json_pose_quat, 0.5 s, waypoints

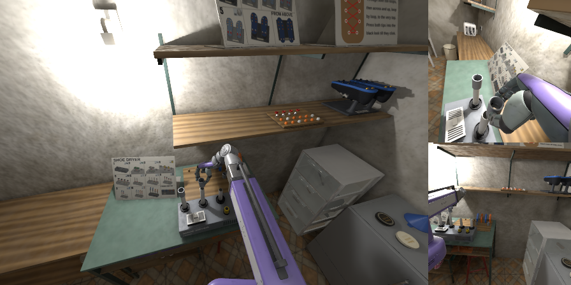R 537 257 292, -34 18 -92, 48 88 -1, 29, tips 16 24 122, 23 73 122, 6 64 125, -8 29 64, -17 31 56. Base. Camera 43 174 922, 80 2 -60, 3 -100 0
{"arm": {"position": [0.537, 0.257, 0.292], "rotation": [0.189, -0.242, -0.951, -0.044], "gripper": 0.029, "thumb": [0.016, 0.024, 0.122], "index": [0.023, 0.073, 0.122], "middle": [0.006, 0.064, 0.125], "ring": [-0.008, 0.029, 0.064], "little": [-0.017, 0.031, 0.056]}, "base": [0.000, 0.000, 0.000]}

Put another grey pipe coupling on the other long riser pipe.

{"arm": {"position": [0.523, 0.257, 0.288], "rotation": [0.203, -0.226, -0.952, -0.041], "gripper": 0.015, "thumb": [0.015, 0.037, 0.119], "middle": [0.005, 0.051, 0.119], "ring": [-0.009, 0.029, 0.063], "little": [-0.017, 0.031, 0.057]}}
